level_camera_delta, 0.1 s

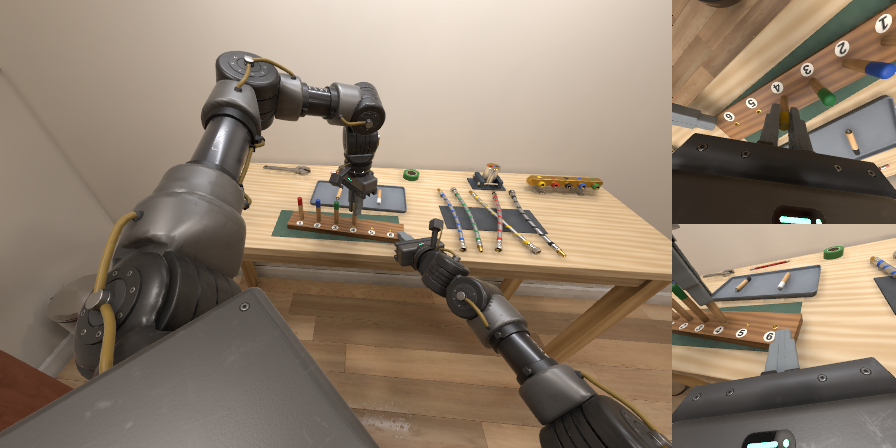R 187 501 537, -20 33 92, 98 0 21, 0. L 55 452 598, 0 100 0, -57 0 82, 13. Camera 535, 0 65 76, 100 0 0

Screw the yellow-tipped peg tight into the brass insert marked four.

R502507500498500500500 L501501501499557500496
